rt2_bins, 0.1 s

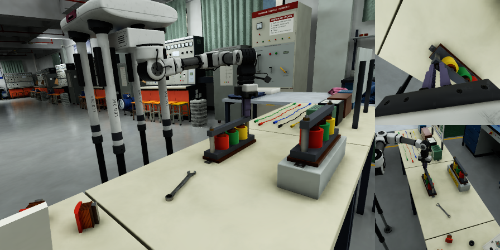R 628 175 124, 0 0 -100, 81 -59 0, 11. Base. Camera 1083 -609 312, -70 67 -25, 71 70 -7

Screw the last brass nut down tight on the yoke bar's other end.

0 128 128 128 128 128 86 254 128 128 128
